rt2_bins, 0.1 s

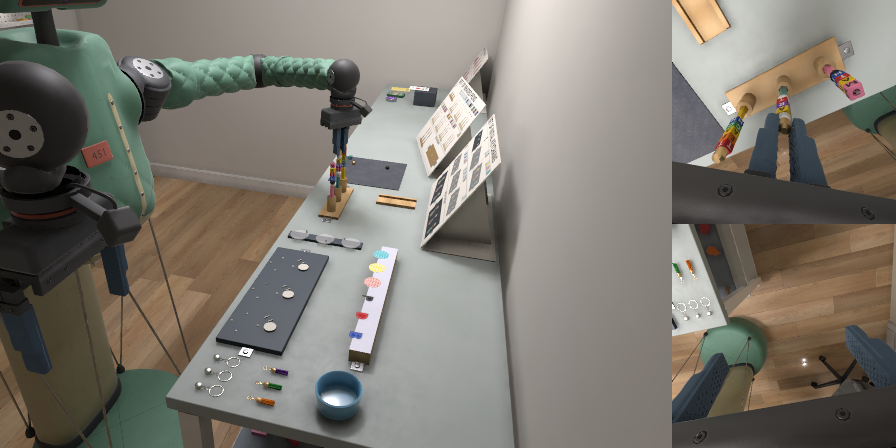R 508 -538 1191, 0 0 -100, 0 -100 0, 110. L 561 446 1035, 0 0 -100, -65 -76 0, 12. Base. Camera 834 -859 1526, -18 86 -48, 97 23 4

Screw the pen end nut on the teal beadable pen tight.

0 128 128 128 128 128 128 0 128 128 128 129 129 85 236 128 128 128
